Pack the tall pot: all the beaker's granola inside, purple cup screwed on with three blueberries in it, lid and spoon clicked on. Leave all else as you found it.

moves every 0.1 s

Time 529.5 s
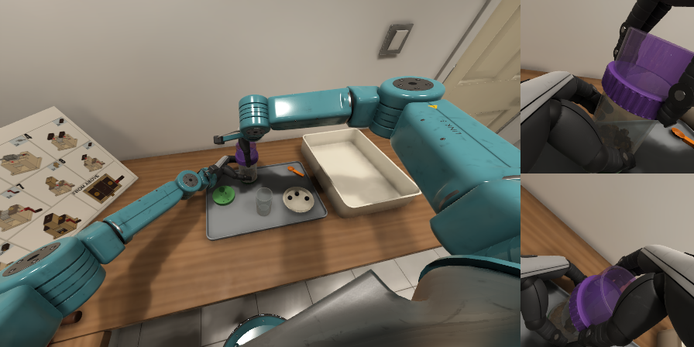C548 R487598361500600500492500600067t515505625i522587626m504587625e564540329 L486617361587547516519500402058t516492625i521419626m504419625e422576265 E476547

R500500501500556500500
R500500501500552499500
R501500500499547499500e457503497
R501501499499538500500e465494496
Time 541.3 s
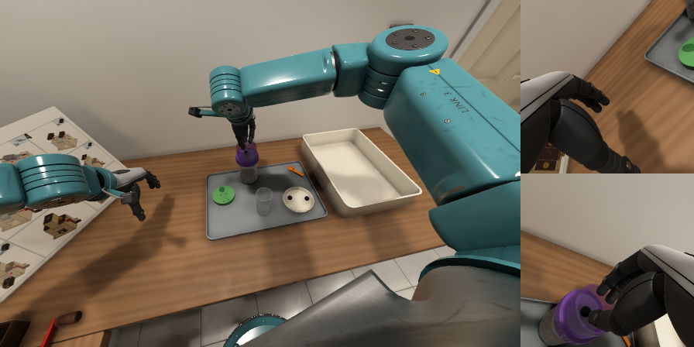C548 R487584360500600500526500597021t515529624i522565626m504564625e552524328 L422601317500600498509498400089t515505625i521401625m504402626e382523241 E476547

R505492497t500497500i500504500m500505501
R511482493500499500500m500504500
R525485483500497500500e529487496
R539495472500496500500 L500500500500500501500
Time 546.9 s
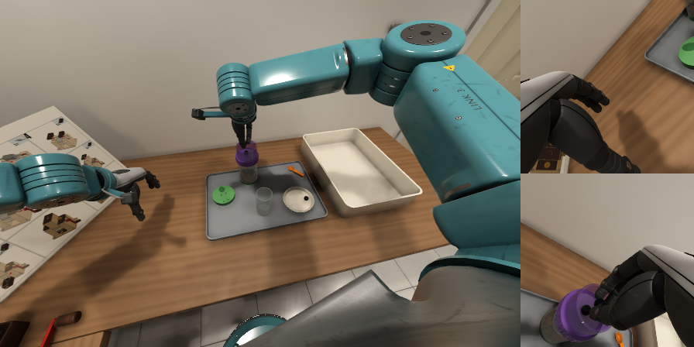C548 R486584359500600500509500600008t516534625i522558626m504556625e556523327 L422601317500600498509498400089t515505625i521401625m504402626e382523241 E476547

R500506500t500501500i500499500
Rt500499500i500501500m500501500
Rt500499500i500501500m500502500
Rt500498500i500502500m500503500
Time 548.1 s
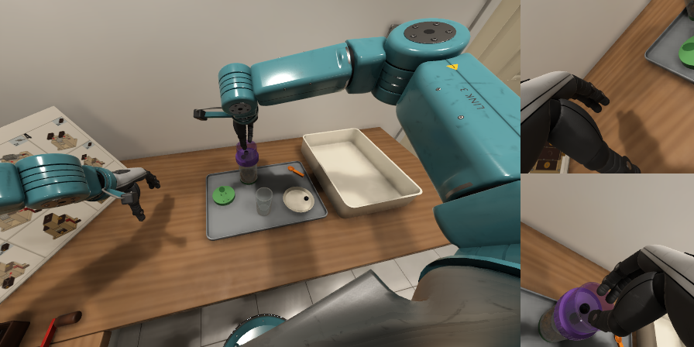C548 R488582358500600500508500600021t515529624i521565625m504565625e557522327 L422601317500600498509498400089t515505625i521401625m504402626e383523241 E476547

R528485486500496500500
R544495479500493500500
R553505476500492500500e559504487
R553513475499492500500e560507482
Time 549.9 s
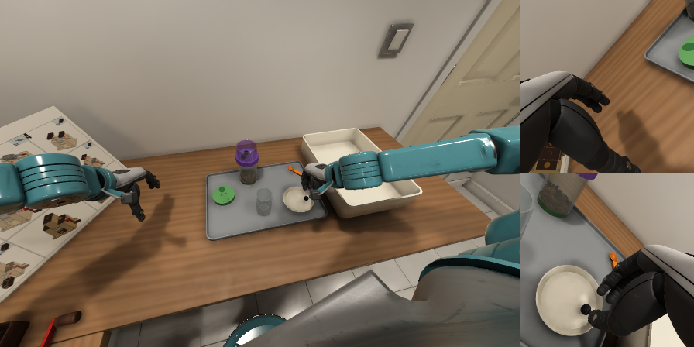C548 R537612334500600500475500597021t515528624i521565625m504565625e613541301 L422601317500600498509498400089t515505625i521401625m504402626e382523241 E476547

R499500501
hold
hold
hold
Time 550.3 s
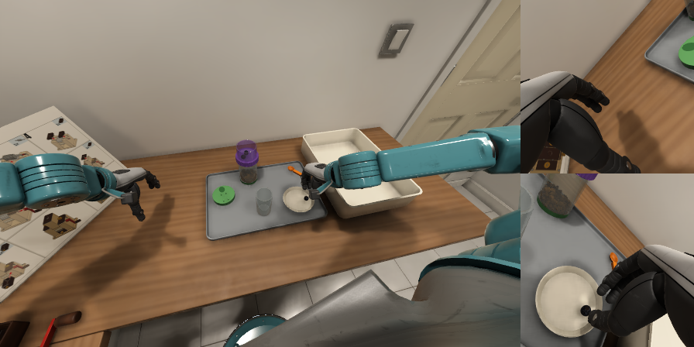C548 R537612335500600500475500597021t515528624i521565625m504565625e613541302 L422601317500600498509498400089t515505625i521401625m504402626e382523241 E476547

R500509499
R500517499500499500500
R500521499
R500519500t500502500i500499500m500497500
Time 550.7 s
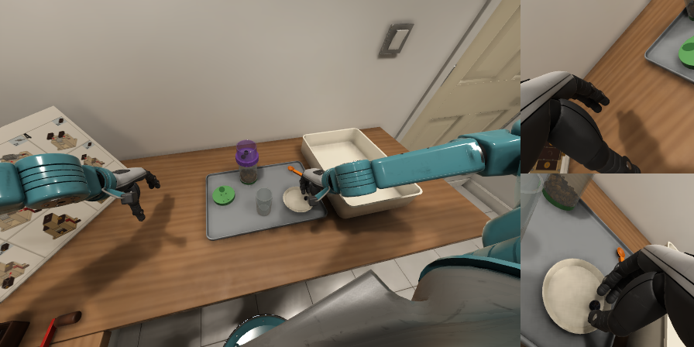C548 R537619334500600500474500597021t515529624i521565625m504565625e612542303 L422601317500600498509498400089t515505625i521401625m504402626e382523241 E476547

R500514500t500504500i500496500m500495500
R500509500m500495500
Rt500504500i500496500m500495500
Rt500504500i500496500m500495500
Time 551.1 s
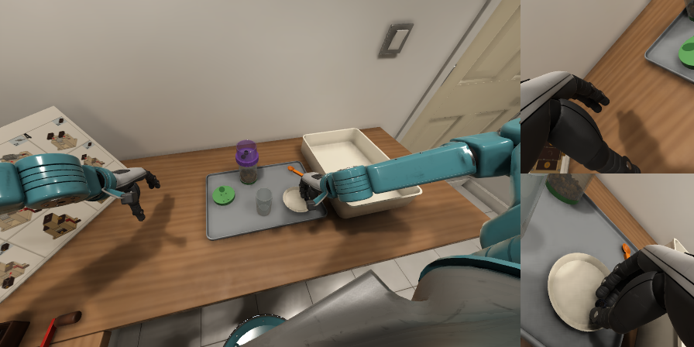C548 R537622334500600500474500597012t515533624i521560625m504559625e611543305 L422601317500600498509498400089t515505625i521401625m504402626e382523241 E476547

Ri500496500m500495500
Rt500499500i500496500m500499500
Rt500501500i499500500m500499500
R500501500t500505499i499499499m500498499
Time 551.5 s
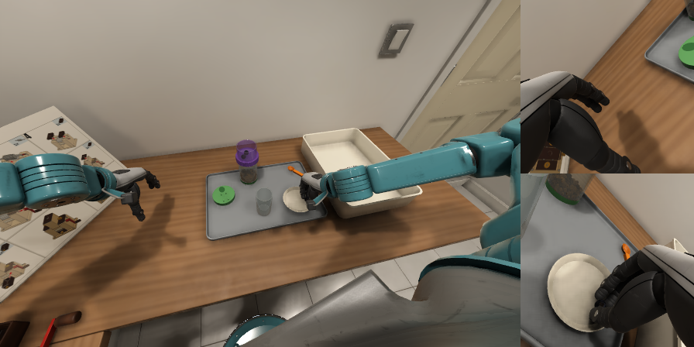C548 R537622334500600500474500597010t515532625i521558625m504557626e611543305 L422601317500600498509498400089t515505625i521401625m504402626e382523241 E476547

hold
hold
R498487501i500498500
R494471503
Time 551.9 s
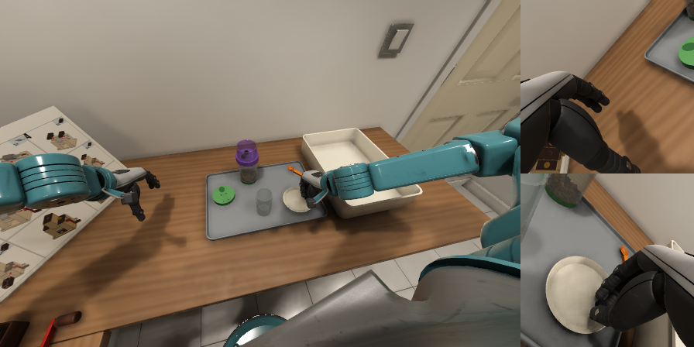C548 R537618334500600500474500597009t515534625i521558625m504557626e611543304 L422601317500600498509498400089t515505625i521401625m504402626e382523241 E476547

R484459508
R474454513
R468450517
R465449518
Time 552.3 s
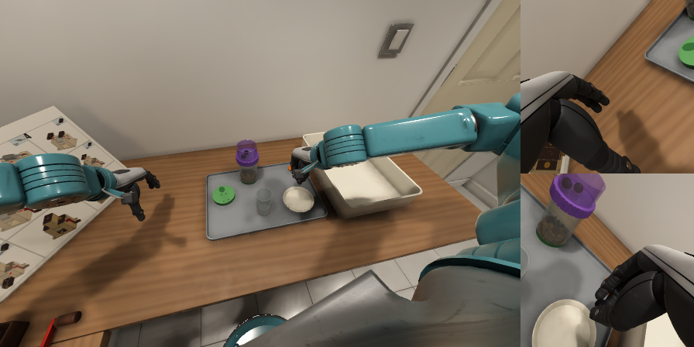C548 R526599340500600500474500597009t515534625i521558625m504556626e606537309 L422601317500600498509498400089t515505625i521401625m504402626e382523241 E476547

R463450518
R460454519
R454464523e455476524
R448476526e447480524
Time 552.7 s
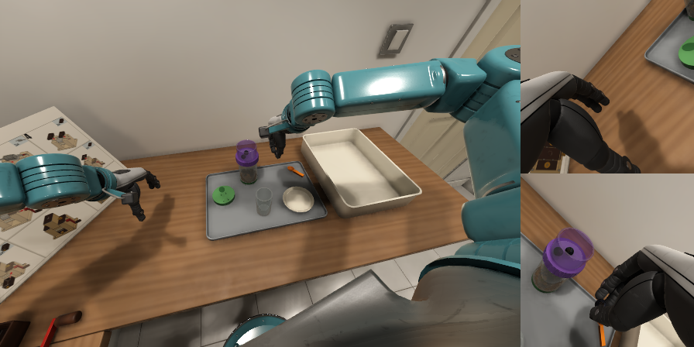C548 R507582349500600500474500597009t515534625i521558625m504556626e590528320 L422601317499600498509498400089t515505625i521401625m504402626e382523241 E476547

R446487526e445488521
R450497525e449495516
R464505518
R480510510
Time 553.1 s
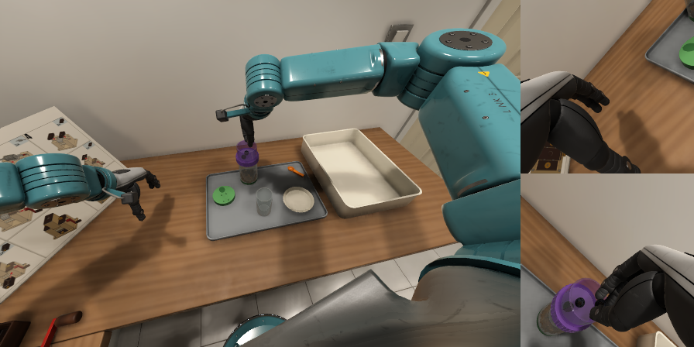C548 R489581358500600500474501597009t515534625i521558625m504556626e570524326 L422601317500600498509498400089t515505625i521401625m504402626e383523241 E476547

R492510505
hold
hold
R501500499500501500500
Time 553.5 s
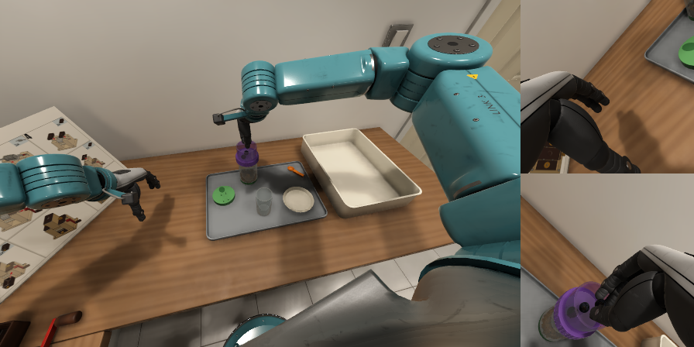C548 R488583358500600500474500597009t515534625i521558625m504556626e567526327 L422601317500600498509498400089t515505625i521401625m504402626e382523241 E476547

hold
R500500500500500500500
R500500501
R500503501
R500507502t499503499
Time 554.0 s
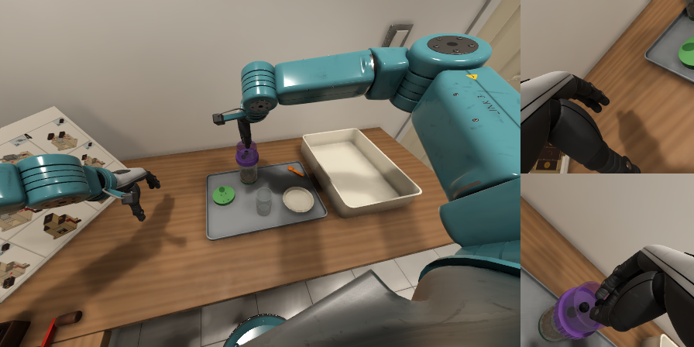C548 R488583358500600500474500597009t515534625i521558625m504556626e567526327 L422601317500600498509498400089t515505625i521401625m504402626e382523241 E476547

Rt500501500i500499500m500499500
Rt500499500i500501500m500501500
Rt500499500i500502500m500502500
Rt500498500i500502500m500502500
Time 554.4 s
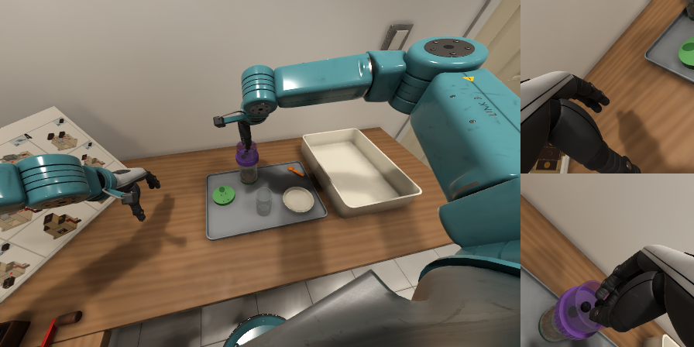C548 R488584359500600500474500597011t515532625i521559626m504558626e567527327 L422601317500600498509498400089t515505625i521401625m504402626e382523241 E476547

Rt500497500i500503500m500503500
Rt500495500i500505500m500506500
Rt500497500m500506500
Rt500499500
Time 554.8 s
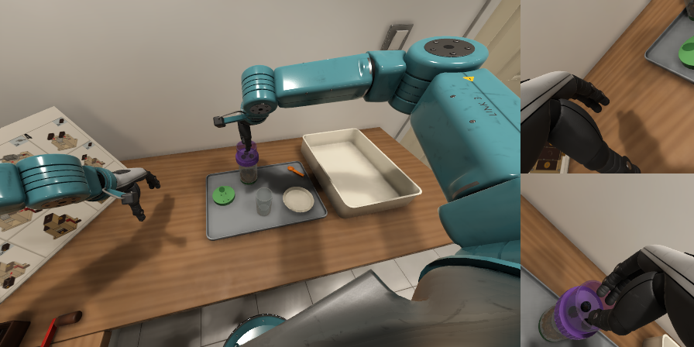C548 R488585359500600500474500597020t515528625i521564626m504563626e567527327 L422601317500600498509498400089t515505625i521401625m504402626e382523241 E476547

hold
R501499500500499500500t500501500 L502501501
R504490500500495500500i500499500 L513504506
R508482501500490500500 L527508512
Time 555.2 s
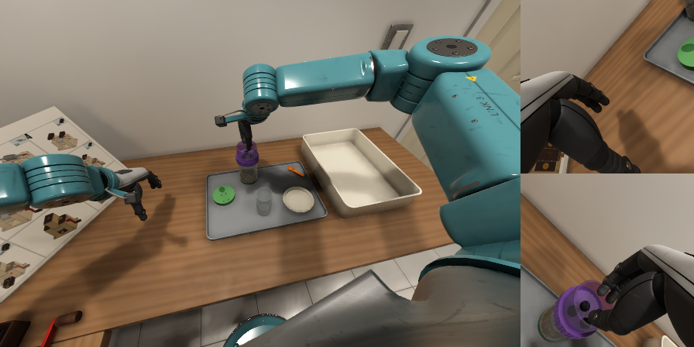C548 R489583359500600500472500596021t515529625i521565626m504565626e569526327 L424602318500600498508498400089t515505625i521401625m504402626e384524243 E476547

R519485503500477500500 L541513519
R530494504500464500500m500499500 L549515523501500500500e531512539
R536500504500458500500 L552516524e536513539
R535501504500458501500 L551515523e538514535
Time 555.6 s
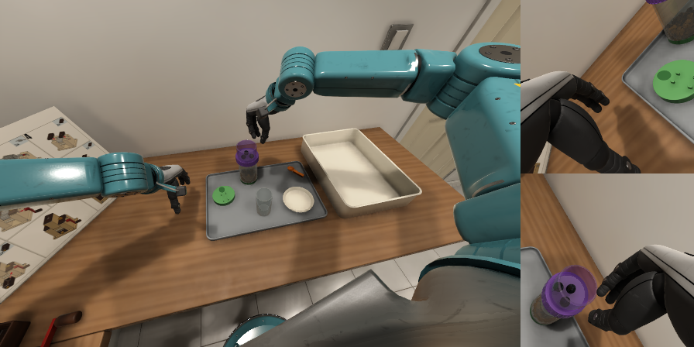C548 R499579360500600500433500574020t515529625i521564626m504564626e585528322 L443608327499600498509498400089t515505625i521401625m504402626e395529258 E476547

R532502504500460501500 L548515521501500499500e537517530
R530504505500461500500 L546513521e538516526
R530507505500459500500 L540512518e535514521
R532509504501457501500e502519500 L532509515501500500500e529511515
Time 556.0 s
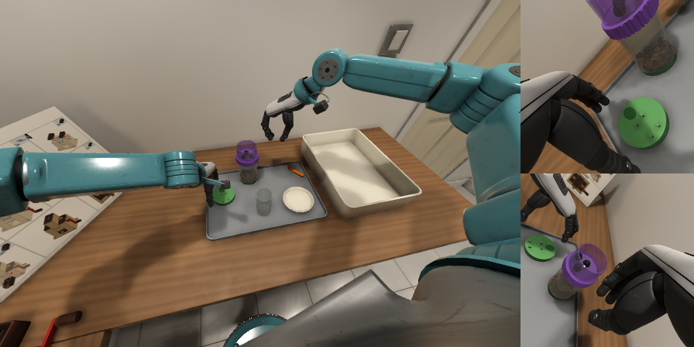C548 R512581362500600500403500526020t515529625i521564626m504564626e595533318 L462614336500600499509499400089t515505625i521401625m504402626e411535270 E476547

R533512503500455501500 L520506509e519508509
R532514503500455500500 L509503504
R530515504500455500500
R530516504500455500500 L499500500
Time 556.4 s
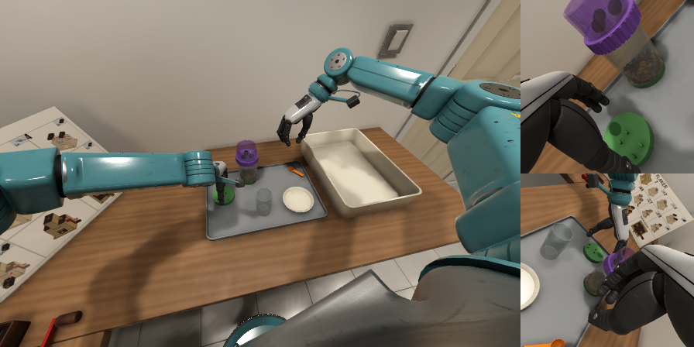C548 R526586364498600499407498463020t515529625i521564626m504564626e590540321 L468615339500600500509500400089t515505625i521401625m504402626e417537273 E476547

R528515503500460500500
R522512502500468499500e476499510
R514507501501479499500
hold
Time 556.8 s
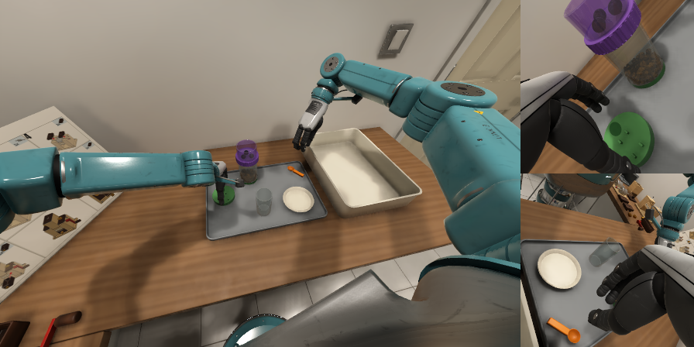C548 R535591365497600499434497425020t515529625i521564626m504564626e581541324 L468615339500600500509500400089t515505625i521401625m504402626e417537273 E476547

hold
hold
R500501501500499499500
hold
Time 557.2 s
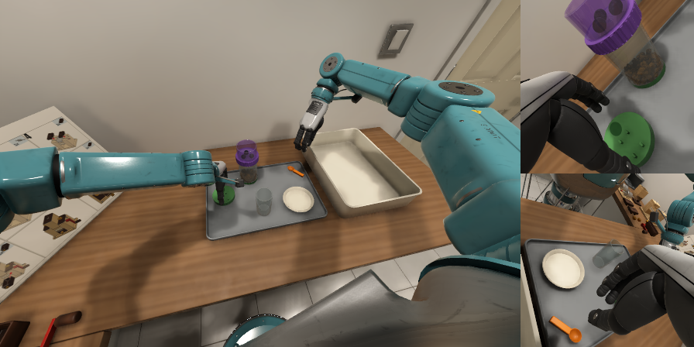C548 R536591365498600499435498424020t515529625i521564626m504564626e580541325 L468615339500600500509500400089t515505625i521401625m504402626e416537273 E476547

R500500500
L500506500
L499516500
L499521500t500495500i500506500m500505500
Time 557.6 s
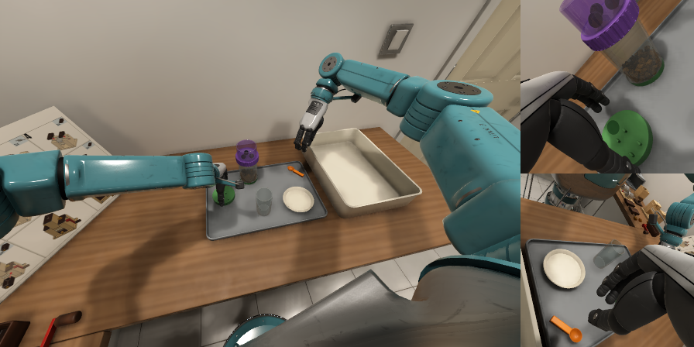C548 R536591365499600499436498424020t515529625i521564626m504564626e580541325 L467618339500600500509500400089t515505625i521401625m504402626e417539273 E476547

L500517500t500489500i500511500m500511500
L500510500t500489500i500511500m500511500
Lt500490500i500511500m500512500
Lt501500500i500501500m500500499
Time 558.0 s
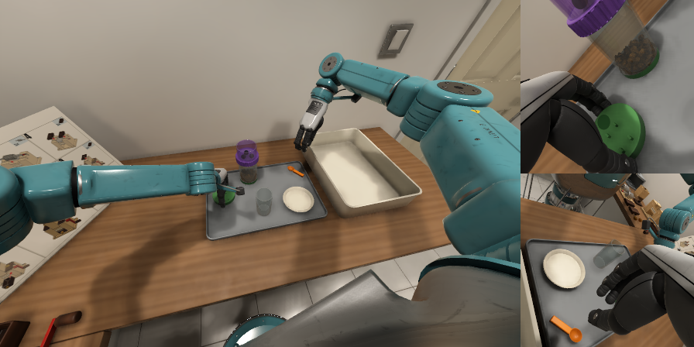C548 R536591365499600499436498424020t515529625i521564626m504564626e580541325 L467623339500600500509500400071t515497624i521411625m504412626e417543273 E476547

Lt500489500i499506500m500501499
Lt501477499i499512500m500504499
L500501500t501469497i499518499m500509499
Lt501471498
Lt502470497i500521499m500512499
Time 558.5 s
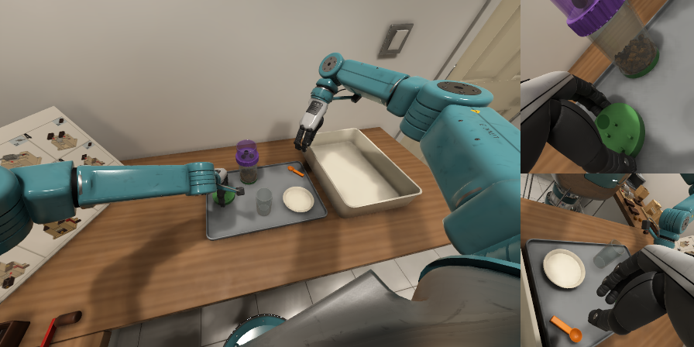C548 R536591365499600499436498424020t515529625i521564626m504564626e580541325 L467623339500600500509500400069t515495624i521411625m504412625e417543273 E476547

hold
Lm501511499
L500498500
L500486500e499488500
L501471501500501500500e498477499
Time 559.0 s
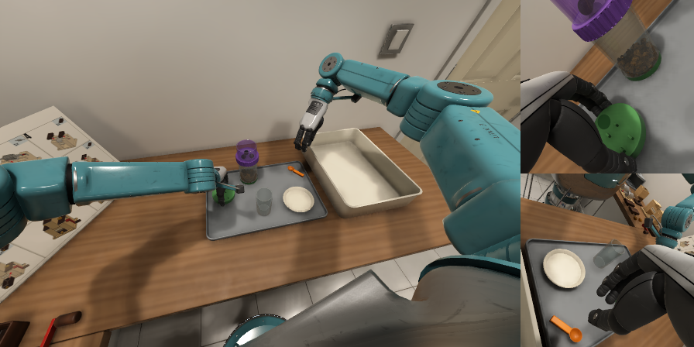C548 R536591365499600499436498424020t515529625i521564626m504564626e580541325 L467619339500600500508500400069t515496624i522412626m504412625e417541273 E476547

L501456501500502500500e495470497
L502446502500503500500e494467495
L502440503500504500500e494465493
L505438505500506500500e498466493
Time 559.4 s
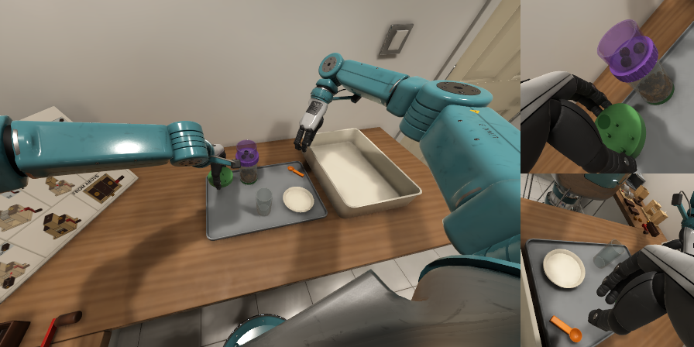C548 R536591365499600499436498424020t515529625i521564626m504564626e580541325 L468596340500600500503500400069t515496624i522412626m504412625e415528271 E476547

L510441510500506500500e506470496
L518448519500506500500
L530465531500506500500
L539482539500506500500e546522519
